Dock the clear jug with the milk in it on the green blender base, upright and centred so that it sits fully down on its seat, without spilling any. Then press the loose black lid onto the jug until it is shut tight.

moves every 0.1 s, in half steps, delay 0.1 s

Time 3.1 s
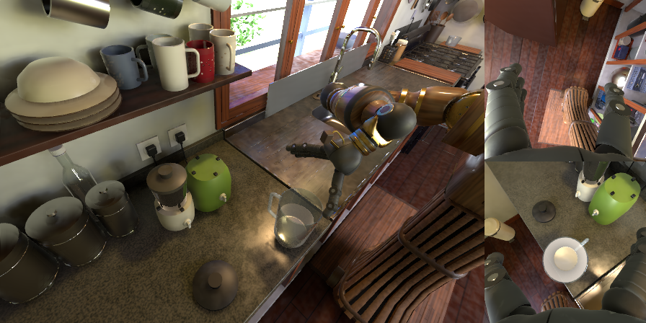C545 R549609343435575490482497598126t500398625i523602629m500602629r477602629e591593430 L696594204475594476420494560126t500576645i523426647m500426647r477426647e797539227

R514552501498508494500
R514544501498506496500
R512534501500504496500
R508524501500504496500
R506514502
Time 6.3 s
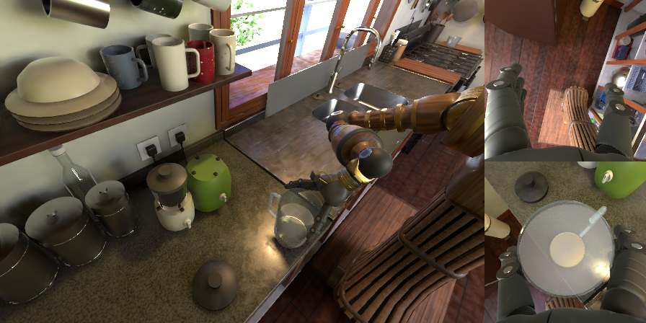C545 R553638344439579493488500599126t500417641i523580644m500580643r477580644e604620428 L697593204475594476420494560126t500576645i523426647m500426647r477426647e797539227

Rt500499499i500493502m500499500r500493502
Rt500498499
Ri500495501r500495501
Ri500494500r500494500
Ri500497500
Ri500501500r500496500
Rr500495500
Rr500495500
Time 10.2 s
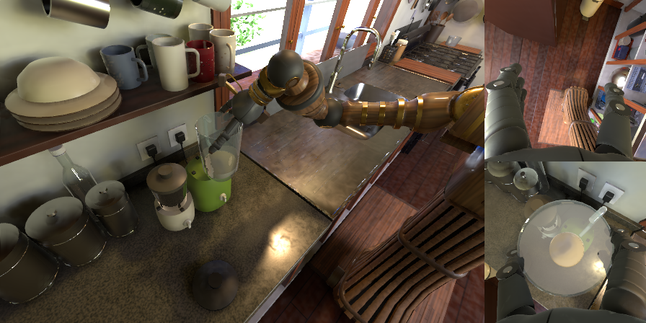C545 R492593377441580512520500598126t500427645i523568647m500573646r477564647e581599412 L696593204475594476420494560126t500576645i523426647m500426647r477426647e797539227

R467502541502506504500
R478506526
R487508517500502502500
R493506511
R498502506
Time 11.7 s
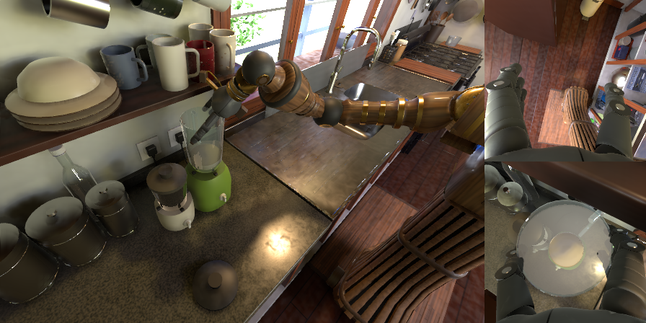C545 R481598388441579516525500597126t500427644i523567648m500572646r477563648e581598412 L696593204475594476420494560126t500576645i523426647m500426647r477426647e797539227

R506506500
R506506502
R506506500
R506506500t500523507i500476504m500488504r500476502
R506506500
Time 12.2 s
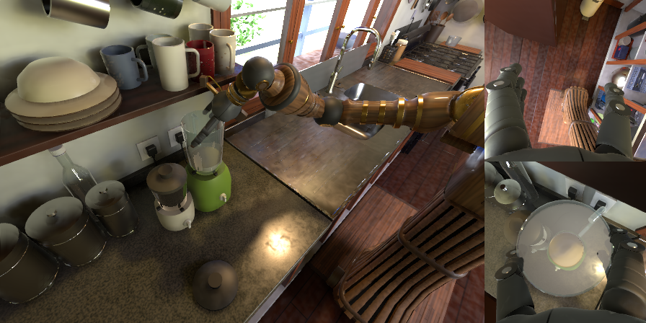C545 R481600389441579516525499597126t500427644i523567647m500572646r477563648e582598413 L696593204475594476420494560126t500576645i523426647m500426647r477426647e797539227

R506510500
R504514500498500500500
R500498500500500500500
hold
R498500502498500500500
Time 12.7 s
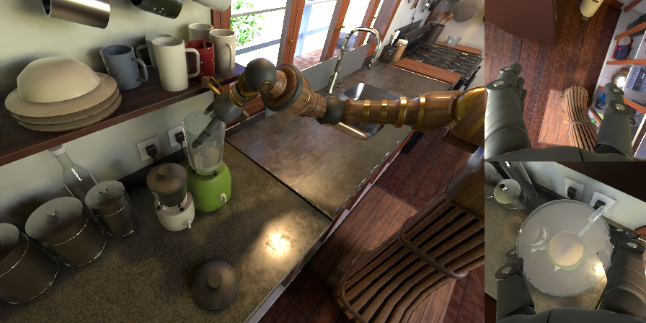C545 R482601388440578516525499597126t500426644i523567648m500572646r477563648e582599413 L697594204475594477420493560126t500576645i523426647m500426647r477426647e797539227

Rt500524507m500490503r500477502
R508498499
R506498500
R504496502500500500500
hold
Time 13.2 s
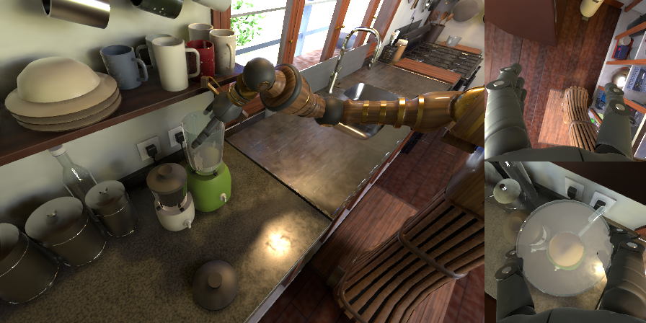C545 R482601388440579516525499597126t500425644i523567648m500571646r477563648e582598413 L697593204475594476420494560126t500576645i523426647m500426647r477426647e797539227

hold
hold
hold
R506494502
hold
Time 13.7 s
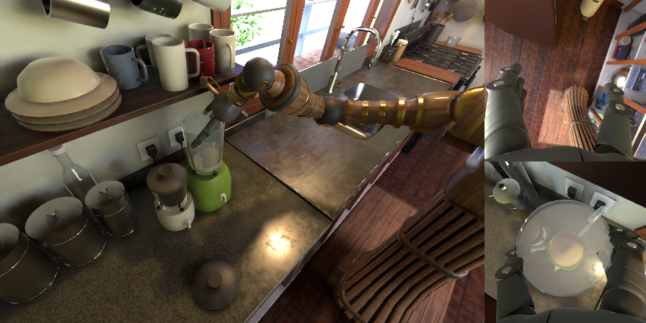C545 R481601389441579516525499597126t500425644i523567648m500571646r477562648e582598413 L696593204475594476420494560126t500576645i523426647m500426647r477426647e797539227

hold
hold
hold
R506498500t500520506i500479504m500493503r500480502
Rt500508503i500491502m500497501r500492501
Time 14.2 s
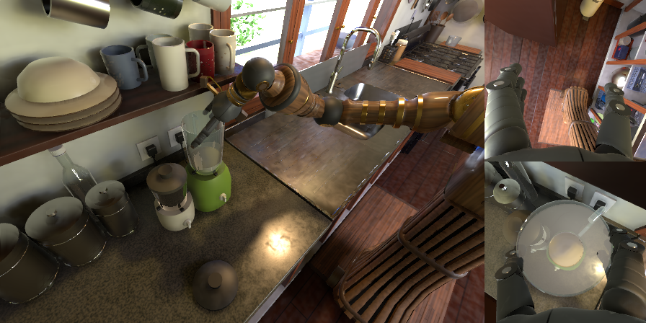C545 R481601389441579516525499597126t500425644i523567648m500571646r477562648e582598413 L696593204475594476420494560126t500576645i523426647m500426647r477426647e797539227

R504500500498500500500t500499500i500501500m500501500r500501500
Rt500498500i500502500m500501500r500502500
Rt500498500i500503500m500502500r500503500
Rt500498500i500503501m500503500r500503501
Rt500493496i500510496m500508496r500515496
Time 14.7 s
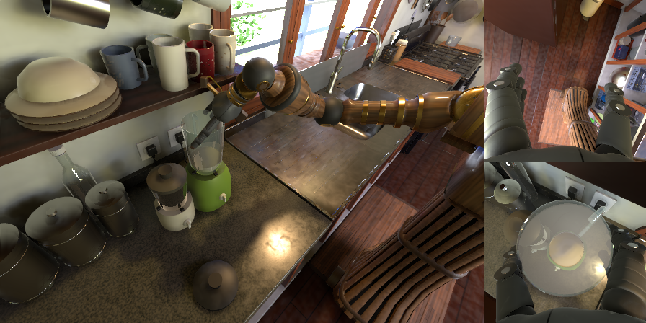C545 R481601388441579516525499597126t500421643i523571647m500575645r477565647e582598413 L696593204475594476420494560126t500576645i523426647m500426647r477426647e797539227

Ri500511495m500508496
Rt500494496m500506496r500511495
R502500502t500499499i500504497m500501499r500505497
Rt500501501i500501499
Rt500502501m500498501
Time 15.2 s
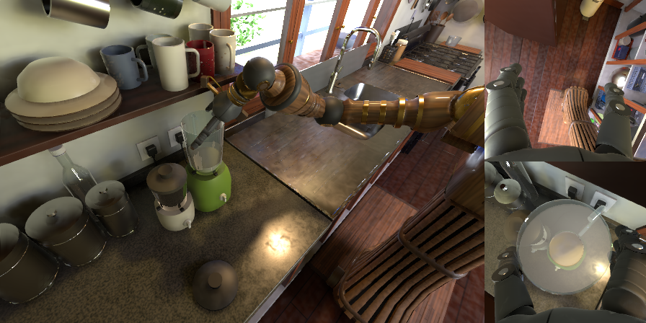C545 R481600388441579516525500597126t500414639i523582642m500583641r477580643e582598413 L696593204475594476420494560126t500576645i523426647m500426647r477426647e797539227

Rt500502501
R508492499
R518480497
R530464494
R538452493
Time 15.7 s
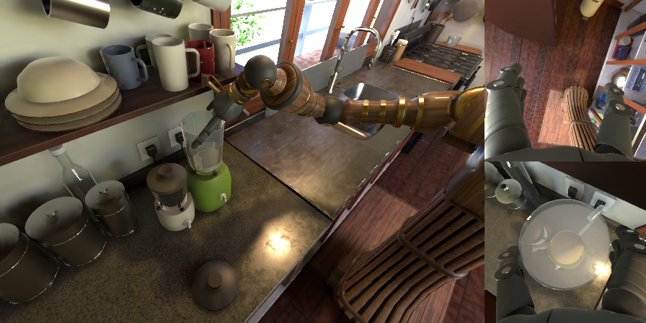C545 R483599388441579516525500597126t500417640i523582642m500582642r477581642e582598414 L696593204475594476420494560126t500576645i523426647m500426647r477426647e797539227

R542448493
R541450491
R534460493
R524472496
R512486499
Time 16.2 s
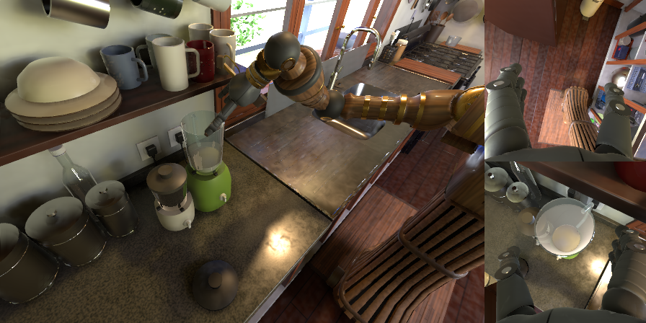C545 R493586385440579516525500597126t500417640i523582642m500582642r477581642e582593416 L697593204475594476420494560126t500576645i523426647m500426647r477426647e797539227

hold
hold
hold
hold
R504500500t500501501i500499501m500499501r500503499
Rt500503502i500497502m500497502r500509496
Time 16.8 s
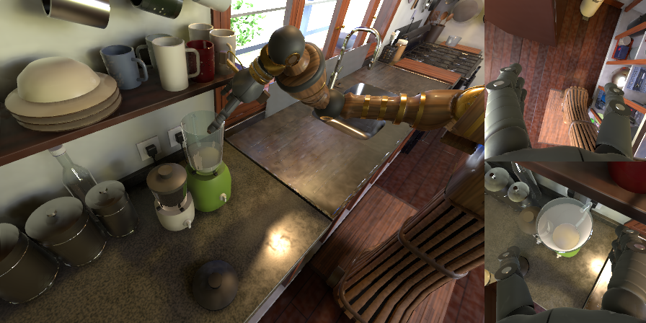C545 R494584385441579516525500597126t500417640i523582642m500582642r477581642e582593416 L696593204475594476420494560126t500576645i523426647m500426647r477426647e797539227

Rt500506503i500494503m500494503r500512494
Rt500507504i500493504m500493504r500515491
hold
Rr500509493
R502500502r500506495
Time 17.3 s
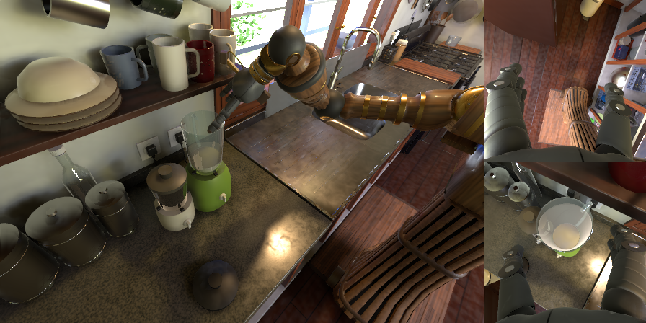C545 R494584385441579516525500597126t500422644i523576646m500575646r477597634e581593416 L696593204475594476420494560126t500576645i523426647m500426647r477426647e797539227

hold
R502500500t500503500i500497500m500497500
R507502487498496502500t500511500i500489500m500489500
R514502469496492504500t500512500i500489500m500488500
R520506446494488504500t500511500i500489500m500489500
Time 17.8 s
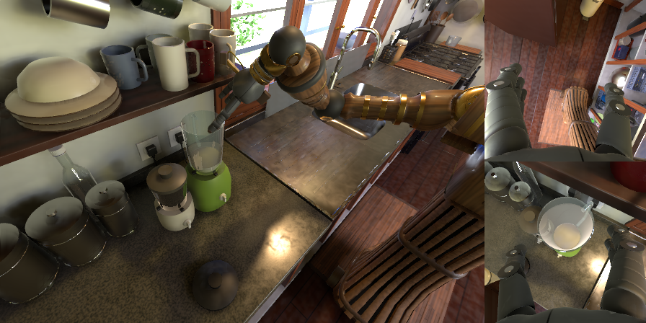C545 R494584384440579514524500597125t500427645i523570647m500570647r477603629e582593416 L696593204475594476420494560126t500576645i523426647m500426647r477426647e797539227

R526512424493482507500t500509500i500490500m500490500
R527522412491476507500t500507500i500489500m500489500
R525532408489474509500t500506500i500489500m500489500
R519544408491474507500t500506500i500489500m500489500
R513556413496474504500t500507500i500489500m500490500
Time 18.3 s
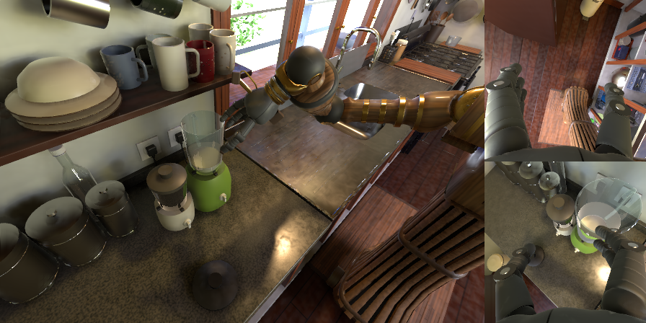C545 R499587365435576500508507599096t500440645i523554647m500554647r477603629e583598415 L696593204475594476420494560126t500576645i523426647m500426647r477426647e797539227

R506566419498476504500t500508500i500496500m500496500
R500572424496476506500t500509500i500496500m500496500
R498576428496476506500t500509500i500498500
R497580434498476504500t500500499
R495584438498478504500t500509500i500490499m500490499r500497503
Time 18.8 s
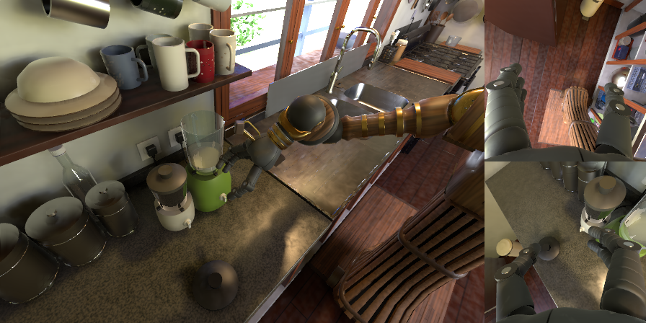C545 R501607339433572480482511598075t500451646i523544647m500544647r477603629e586614406 L696594204475594476420494560126t500576645i523426647m500426647r477426647e797539227

R493586440498478504500t500503500i500499500m500499500r500499500
R491586441500476504500t500504500
R489588443502478502500i500504500m500504500r500501499
R489590443502478502500r500504496
R488590447504478502500t500501500r500504496
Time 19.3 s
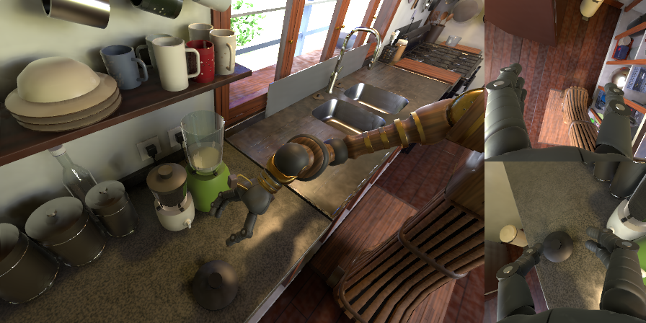C545 R499628324436570467463510592068t500455645i523541647m500541647r477599632e592628394 L696593204475594476420494560126t500576645i523426647m500426647r477426647e797539227

R488584451504480502500r500504496
R490578455502480502500r500502498
R493562466502484500500
R494542478500490500500
R497522488
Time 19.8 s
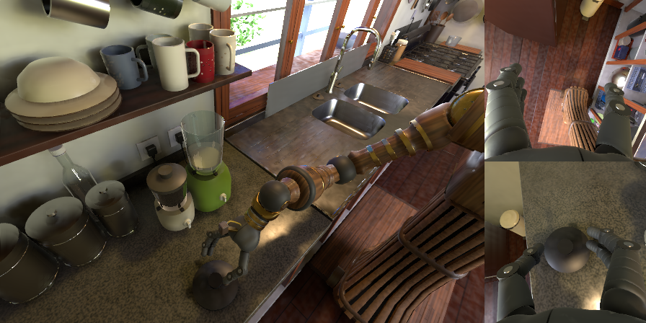C545 R495652309444571457445506583068t500456645i523542647m500542647r477599632e596635381 L696593204475594476420494560126t500576645i523426647m500426647r477426647e797539227

R500508498500498502500
R502500502r500503498
R502500502500500500500
Rr500504496
hold
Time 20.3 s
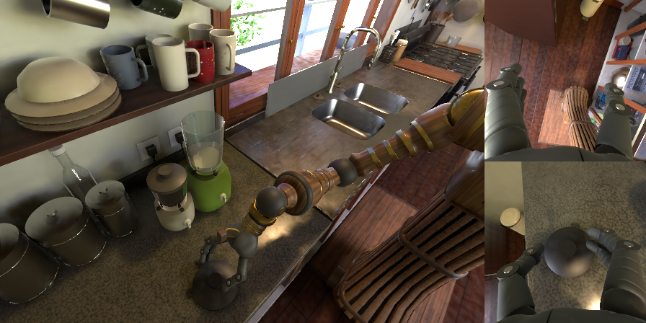C545 R495655307445571456443506582068t500456645i523542647m500542647r477600632e596635379 L697593204475594476420494560126t500576645i523426647m500426647r477426647e797539227

Rt500502500i500498500m500498500r500502498
R502514502t500505500i500495500m500495500
R502530500
R500546498t500505500i500495500m500495500
R498556498t500505500i500495500m500495500
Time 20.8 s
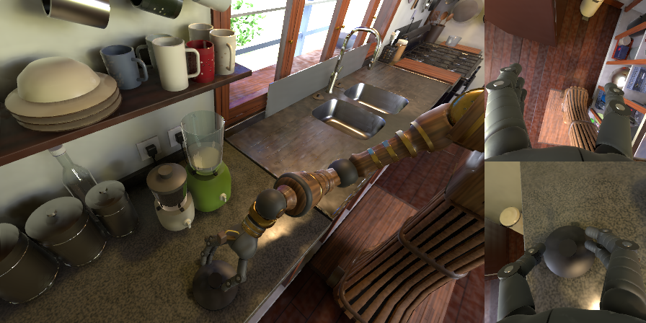C545 R495658307445571456443506582062t500459645i523539647m500539647r477603629e597636379 L696593204475594476420494560126t500576645i523426647m500426647r477426647e797539227

R498554498t500505500i500495500m500495500
R500542498t500505500i500495500m500495500
R502524500t500505500i500495500m500495500
Rt500505500i500495500m500495500
Rt500506500i500495500m500495500
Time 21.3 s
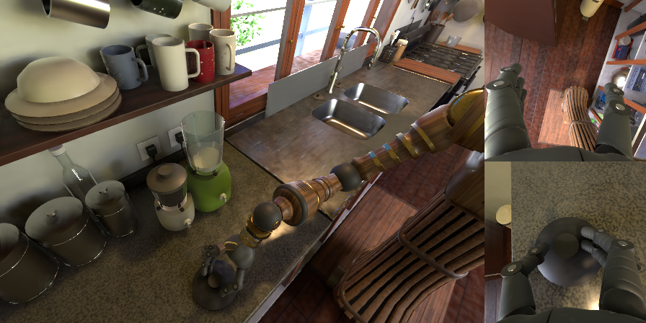C545 R494670306445571456443506582050t500465645i523532647m500533647r477603629e599638377 L696593204475594476420494560126t500576645i523426647m500426647r477426647e797539227

Rt500506500i500495500m500495500
Rt500506500i500495500m500495500
Rt500506500i500495500m500495500
Rt500506500i500495500m500495500
Rt500506500i500495500m500495500
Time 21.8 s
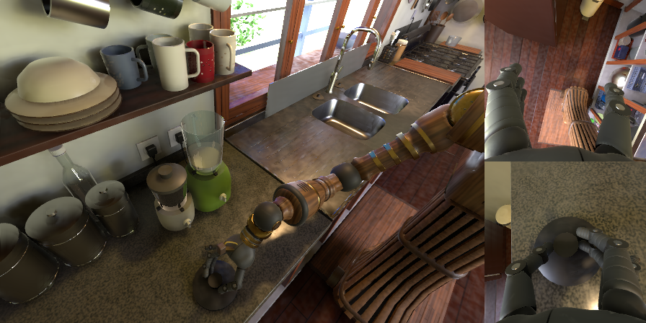C545 R494670306444571456443506582038t500472645i523525647m500528647r477603629e599638377 L697593204475594476420494560126t500576645i523426647m500426647r477426647e797539227

Rt500501500i500495500m500499500
Ri500495500
Rt500500499i500495500
Ri500495500
Ri500494500
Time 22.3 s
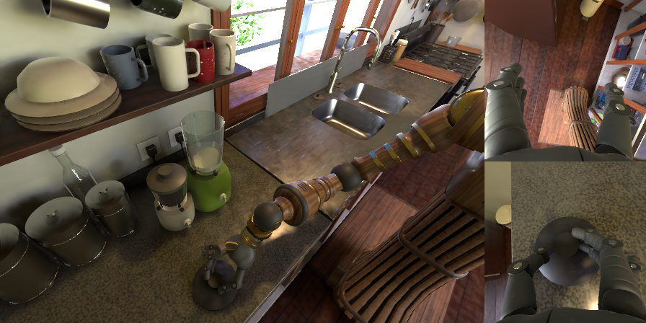C545 R494670306444571456443506582036t500474646i523519647m500528647r477603629e599638377 L697593204475594476420494560126t500576645i523426647m500426647r477426647e797539227

Ri500494500
Ri500494500
Ri500493499
Ri500492499
Ri500492499
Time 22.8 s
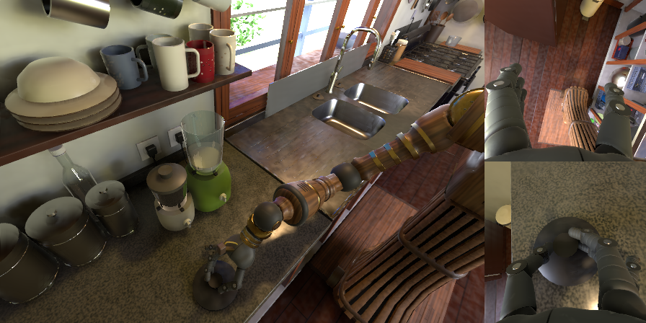C545 R494670306444571456443506582036t500473645i523514648m500527647r477603629e599638377 L697593204475594476420494560126t500576645i523426647m500426647r477426647e797539227

Ri500492499
Rt500501500i500491499
Rt500510497i500490496m500492498r500498502
Rt500522492i500484491m500483495r500495505
Rt500531486i500479487m500476491r500494505
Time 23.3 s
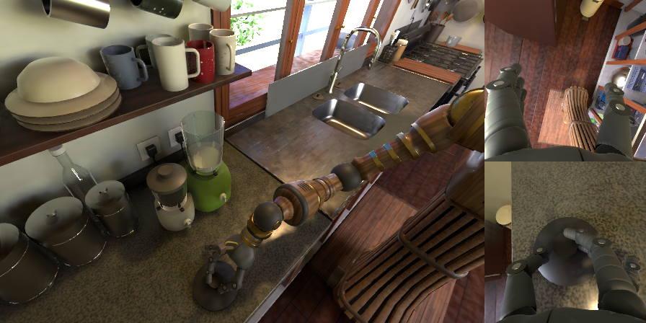C545 R494670306444570456443506582034t500474645i523507647m500526646r477602629e599638377 L697593204475594476420494560126t500576645i523426647m500426647r477426647e797539227

Rm500477492r500494505
R502496502t500530487i500479488m500476492r500494505e500492500 L502494502e500492500
R502482502t500529487r500494505e500480500 L502480502e500478500
R500464502t500527488i500480489m500476492r500493505e498464498 L502466502e500462502
R500452502t500521492i500484492m500480494r500494504e496456500 L502454504e498444506
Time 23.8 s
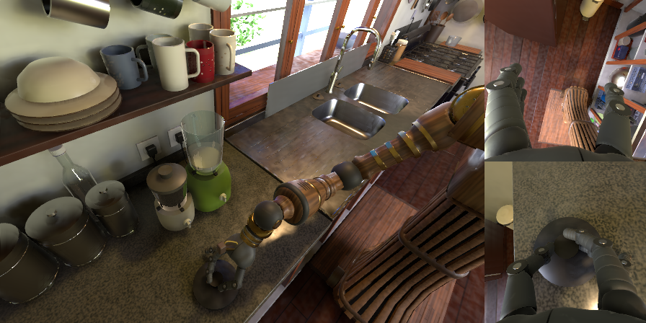C545 R494668306445571456443506582032t500477644i523506646m500526646r477595636e599637377 L696591204475594476420494560126t500576645i523426647m500426647r477426647e797537228

R502446502t500519493i500485492m500481494e496454500 L502448504e497434510
R502450502r500496502e498456500 L502452504e498444506
R500456502r500496503e498458500 L502458502e498454502
R500462502r500495503e500460500 L502464500e500462498
R502462502e500460500 L502464500e500462498
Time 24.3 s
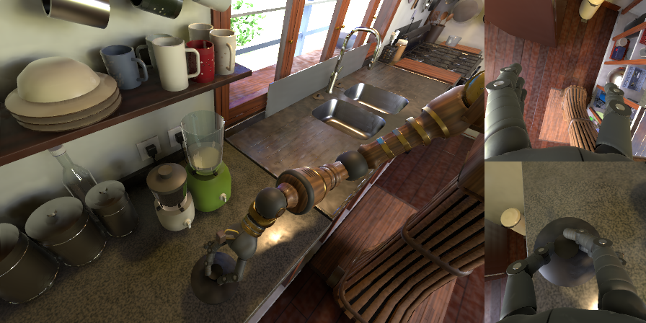C545 R494654306445571456443506582032t500477644i523507646m500526646r477587641e599625377 L697577204475594476420494560126t500576645i523426647m500426647r477426647e796522229

R502460502i500485493r500500499e500460500 L502462502e500460500
R502464502r500500499e500460498 L502464504e500464498
R502474502r500499500e502462496 L502476504e501486486
R502490502r500495502
Rr500494503
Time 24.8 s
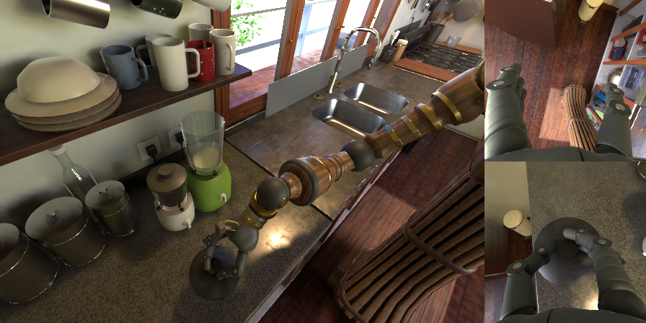C545 R494645306445571456443506582032t500477644i523506646m500526646r477583642e599614377 L696568204475594476420494560126t500576645i523426647m500426647r477426647e797513228

hold
L502498500
hold
R500494504
R499478510
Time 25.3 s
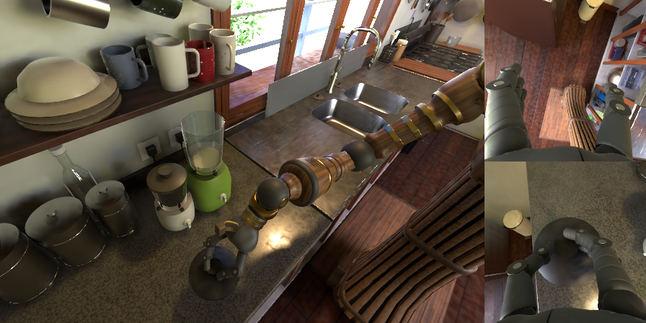C545 R494645306445571456443506582032t500477644i523506646m500526646r477578645e599613377 L696569204475594476420494560126t500576645i523426647m500426647r477426647e797514227

R495460518
R497440532500506500500
R500426546500514500500
R505420562500522500500
R508420572500528500500t500522492i500483491m500478493
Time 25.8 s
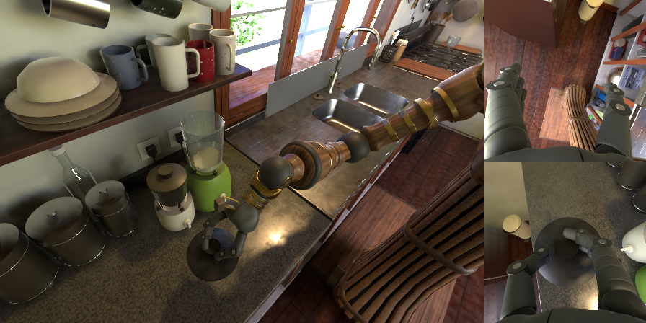C545 R493633312442571459447506585032t500477644i523506646m500526646r477578645e596611383 L696569204475594477420494560126t500576645i523426647m500426647r477426647e797514227

R512420575500530500500t500525490i500481489m500476491
R512422575500530500500t500527488i500479488m500473490
R510422573500530500500
R510422571500530498500
R510422573500532498500
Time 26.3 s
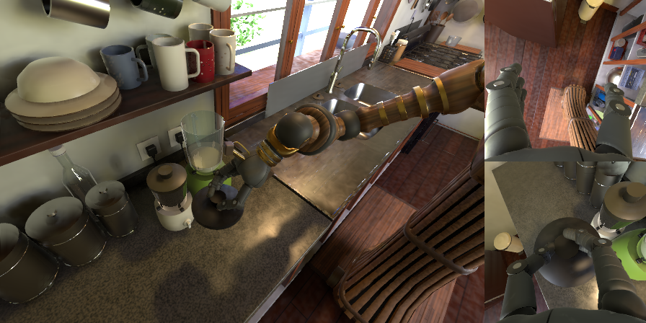C545 R496608335433570478475506597032t500477644i523506646m500526646r477578645e593602400 L697568204475594476420494560126t500576645i523426647m500426647r477426647e797514227

R510422575500532500500
R508422576500530500500
R504426578500532500500
R492438581500534500500
R477454586502534500500
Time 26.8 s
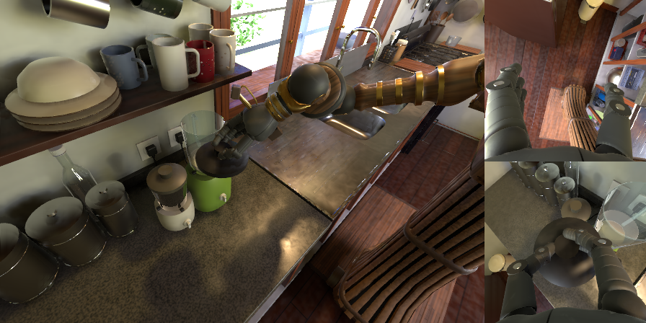C545 R497588356429571498505507600032t500477644i523506646m500526646r477578645e589587414 L697568204475594476420494560126t500576645i523426647m500426647r477426647e797514227

R461472587502536500500t500524490i500482490m500475491r500499500
R451486584500538500500t500518494i500486493m500480493
R450498580500536500500t500521492i500484491m500477492
R456504574500530500500t500524491i500482490m500475491
R473504560502518500500t500527489i500480489m500473490r500501500
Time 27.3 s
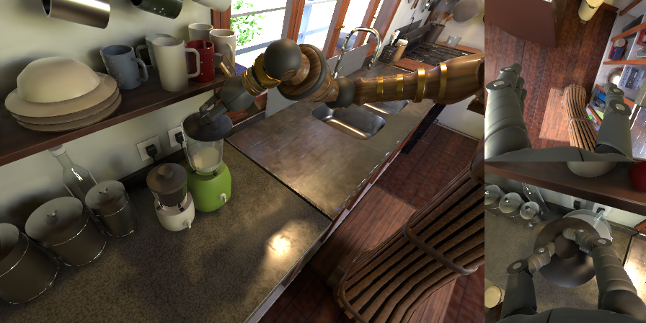C545 R485582379433571522537506593032t500477644i523506646m500526646r477577645e585581413 L696568204475594476420494560126t500576645i523426647m500426647r477426647e797514227

R487504543
R497504532500502502500t500524490i500482490m500475491
R500504524t500518494i500486493m500479493r500499500
hold
hold
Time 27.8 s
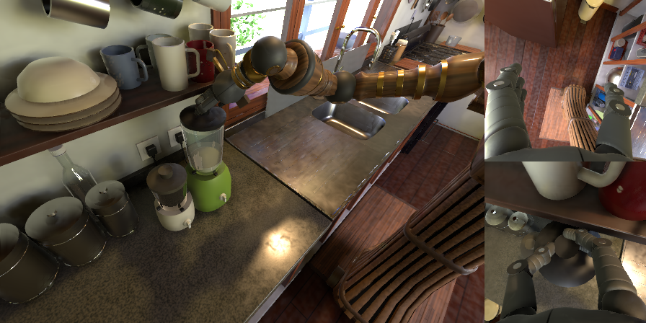C545 R481583389434571526542506590032t500477644i523506646m500526646r477577645e585578416 L697568204475594476420494560126t500576645i523426647m500426647r477426647e797514227

R500502498r500501500
hold
hold
R502500498
R500502494
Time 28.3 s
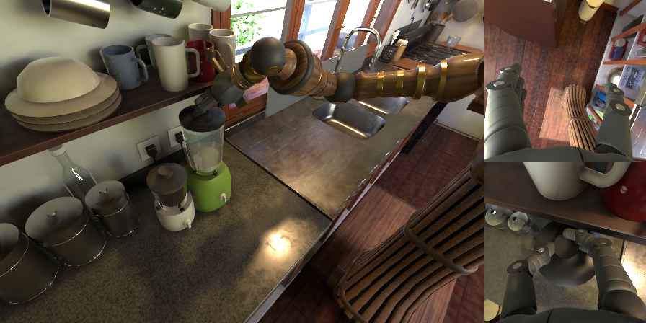C545 R481584388434571526542506590032t500476644i523506646m500526646r477578645e585578416 L696568204475594476420494560126t500576645i523426647m500426647r477426647e797514227

R500506496
R500508498
R502512500
R502512502
R502510504t500521493
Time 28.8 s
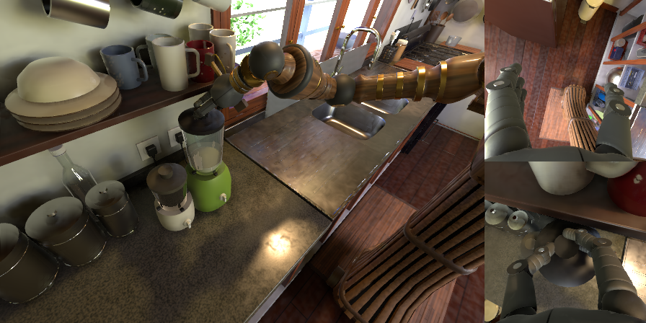C545 R480586387434571526542506590032t500476644i523506646m500526646r477578645e585580414 L696568204475594476420494560126t500576645i523426647m500426647r477426647e797514227

R504514502t500524491i500484492m500477492
R502518502t500527489i500482490m500474490
R500522500t500528488i500481490m500473490
R498526500m500474490
R498530500
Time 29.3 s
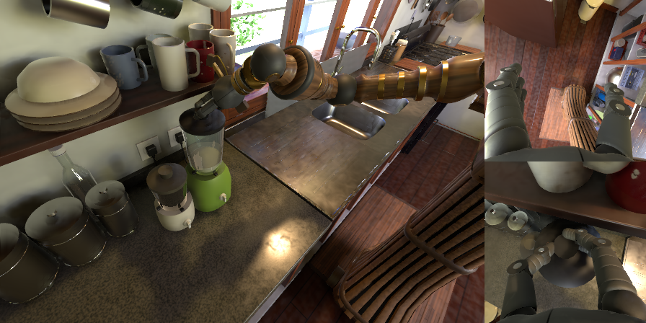C545 R481586388433570526542506590032t500476644i523505646m500525646r477578645e586580415 L697568204475594476420493560126t500576645i523426647m500426647r477426647e797514227

R500534500t500529486i500480488m500476492
R500538500
R496504500500500496500
hold
hold
